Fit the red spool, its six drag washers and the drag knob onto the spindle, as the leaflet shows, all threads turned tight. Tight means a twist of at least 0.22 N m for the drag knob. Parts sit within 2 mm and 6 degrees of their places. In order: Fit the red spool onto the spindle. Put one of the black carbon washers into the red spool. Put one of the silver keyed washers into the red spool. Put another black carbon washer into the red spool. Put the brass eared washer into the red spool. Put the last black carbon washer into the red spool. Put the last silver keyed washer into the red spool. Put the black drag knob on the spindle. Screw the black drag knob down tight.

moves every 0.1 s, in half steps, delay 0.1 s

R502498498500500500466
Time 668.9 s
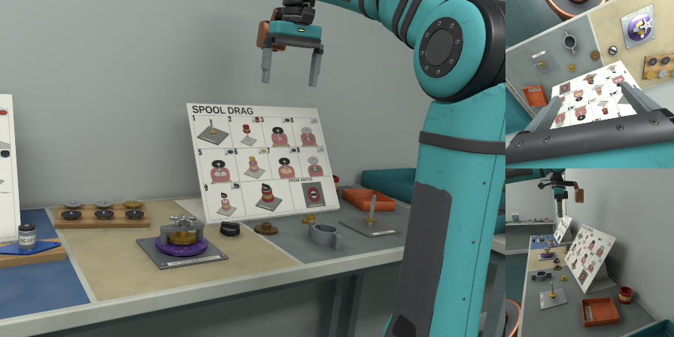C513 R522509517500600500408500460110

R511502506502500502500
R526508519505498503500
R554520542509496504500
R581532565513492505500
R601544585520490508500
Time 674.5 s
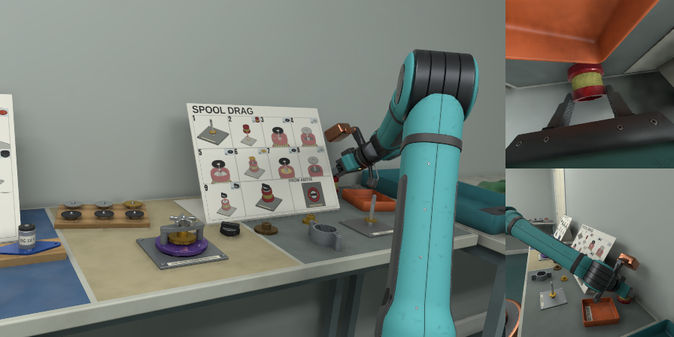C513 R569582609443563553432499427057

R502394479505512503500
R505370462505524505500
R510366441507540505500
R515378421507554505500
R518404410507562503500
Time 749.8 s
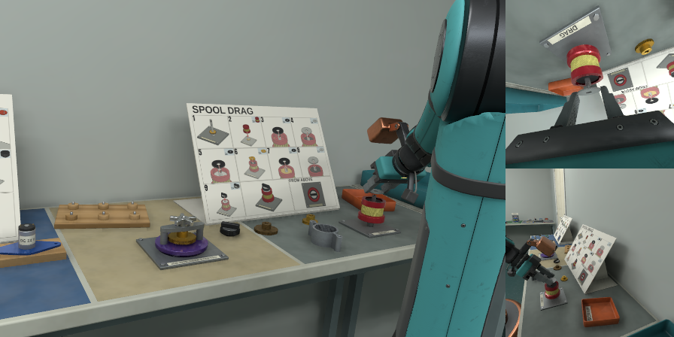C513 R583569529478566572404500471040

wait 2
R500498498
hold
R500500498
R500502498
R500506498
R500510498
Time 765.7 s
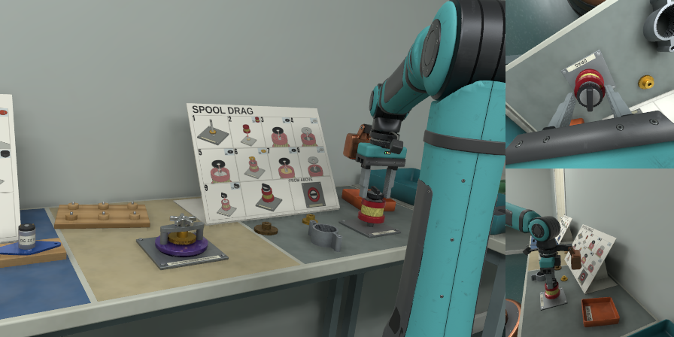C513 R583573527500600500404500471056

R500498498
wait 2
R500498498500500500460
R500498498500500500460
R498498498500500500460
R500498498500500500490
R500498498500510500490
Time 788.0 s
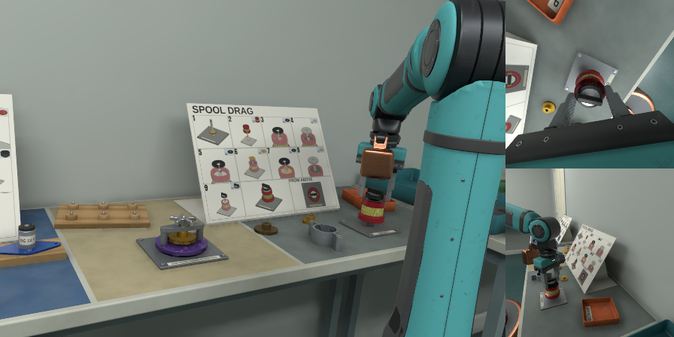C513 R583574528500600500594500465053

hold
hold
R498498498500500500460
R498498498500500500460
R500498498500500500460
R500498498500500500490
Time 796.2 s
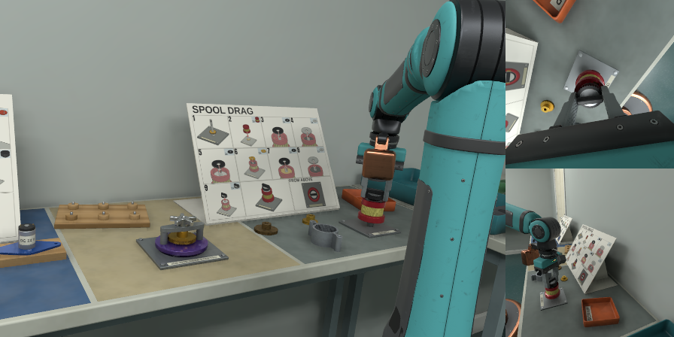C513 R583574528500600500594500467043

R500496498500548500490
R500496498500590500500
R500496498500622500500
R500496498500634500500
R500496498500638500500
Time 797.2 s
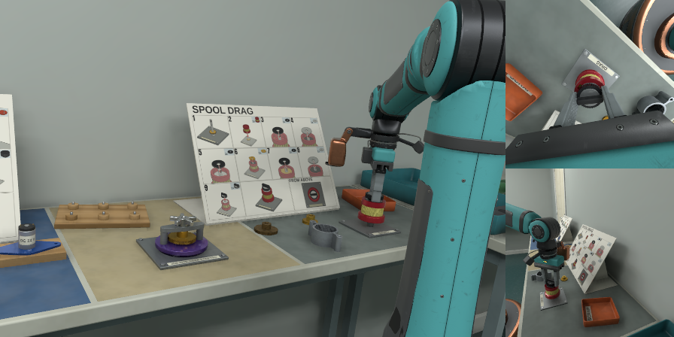C513 R583574527500600500474500403042

R498496498500640500500
R498496498500640500500
R498496500500638500500
R498496500500638500500
R498496500500638500500
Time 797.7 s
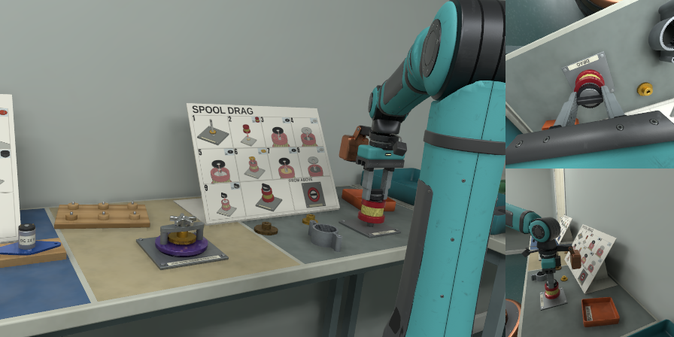C513 R583574527500600500405500469042

R500496500500640500500
R500496500500640500500
R500496500500640500500
R500496500500640500500
R500496500500640500500
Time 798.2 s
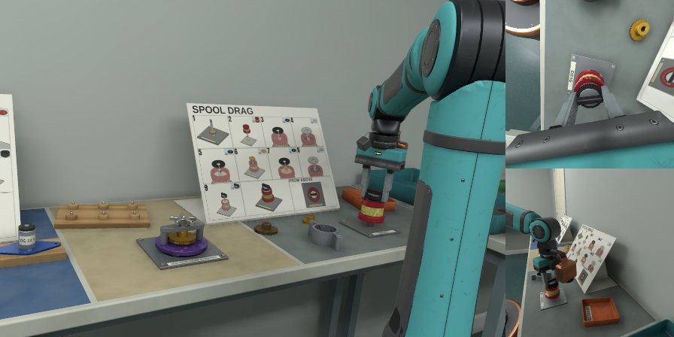C513 R583574527500600500422500563042

R500496500500640500500
R500496500500638500500
R500496500500628500500
R500496500500616500500
R500496498500600500500
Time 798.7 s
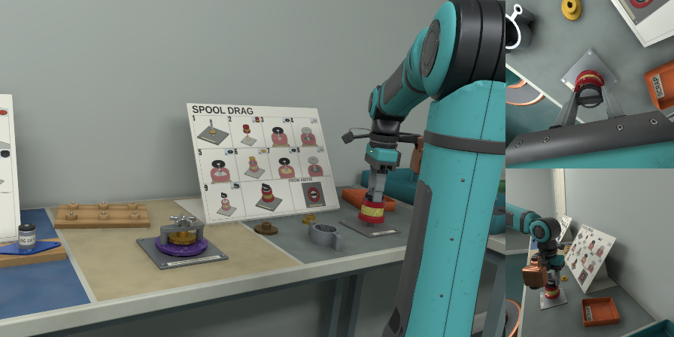C513 R583574527500600500508500600042

R500496498500586500500
R502496498500570500500
R502496498500558500500
R502496498500548500500
R500496498500542500500
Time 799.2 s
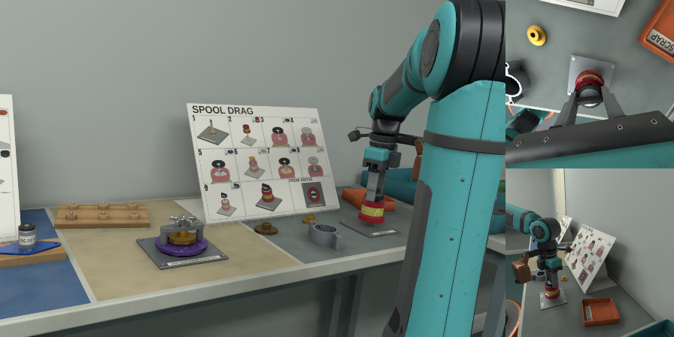C513 R583574527500600500560500580042

R500496498500538500500
R500496498500536500500
R500496498500536500500
R500496498500536500500
R500496498500536500500
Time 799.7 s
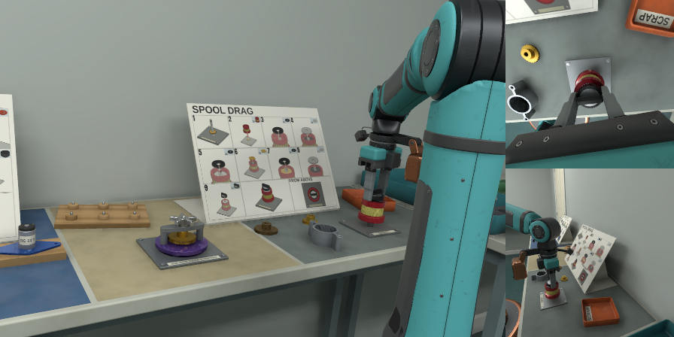C513 R583574528500600500579500561042

R500496498500536500500
R500498498500496500500
R500498498
hold
hold
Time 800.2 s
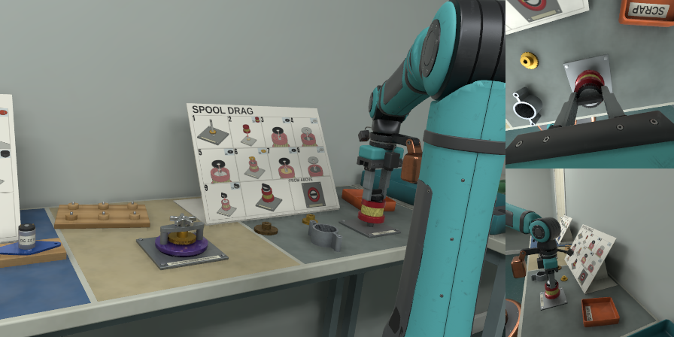C513 R583574528500600500584500555043

hold
R500498498500496500520
hold
hold
hold
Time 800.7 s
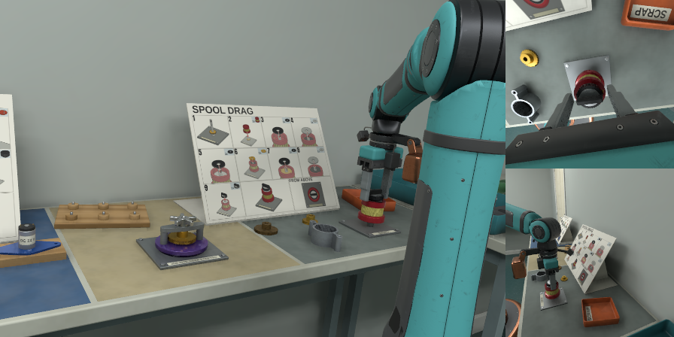C513 R583574528500600500582500557063

R500492498
R500478498
R500458498
R499434496
R497420496
R498418498
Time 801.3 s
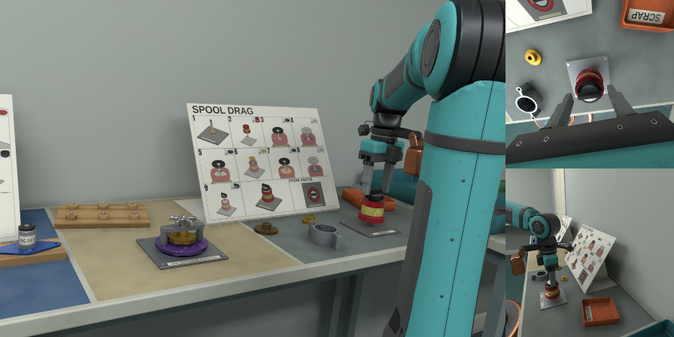C513 R583569528500600500582500558063

R500430498
R500448498
R500464498
R500476498
R500484498
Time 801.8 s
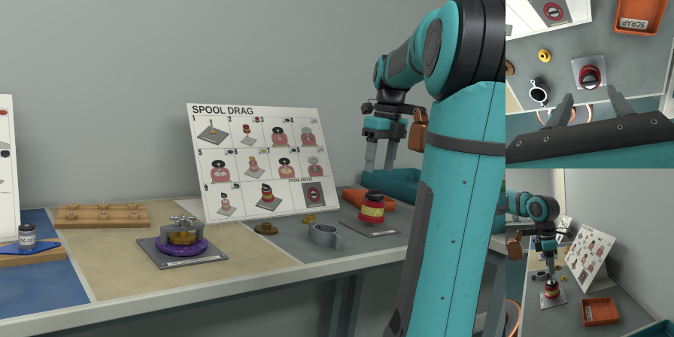C513 R583556528500600500582500558063

hold
hold
hold
hold
hold
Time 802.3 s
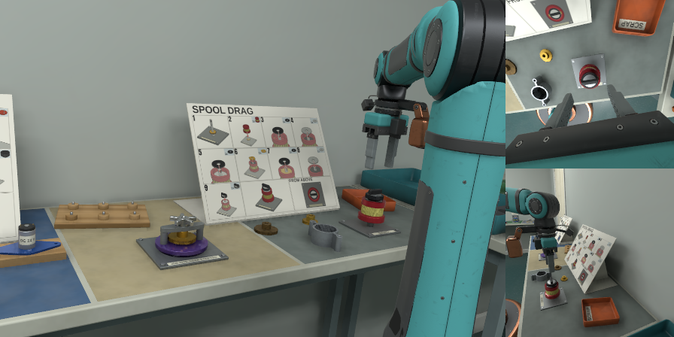C513 R583554528500600500582500558063

hold
hold
hold
hold
hold
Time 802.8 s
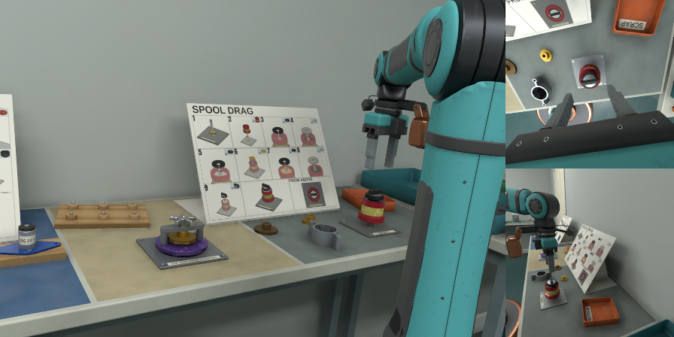C513 R583554528500600500582500558063

done
